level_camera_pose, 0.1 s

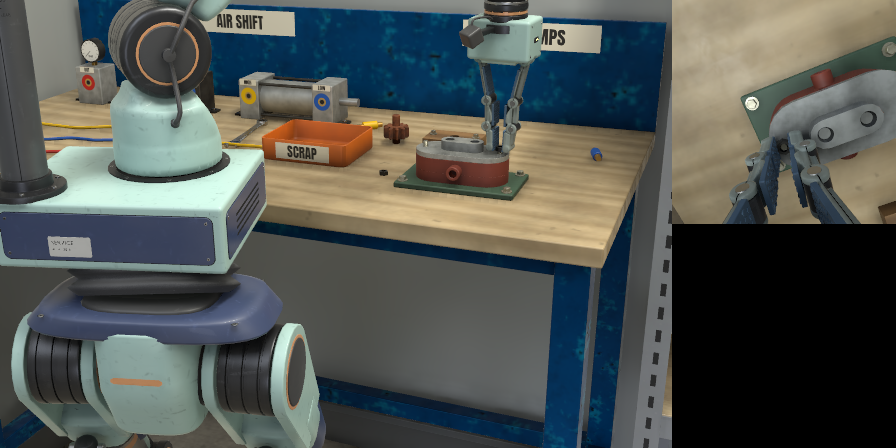R 242 405 1393, 0 100 1, -87 0 50, 12. Camera 487, -1 36 93, 100 2 0
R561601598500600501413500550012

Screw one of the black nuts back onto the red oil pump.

R561602598500600501447499585000
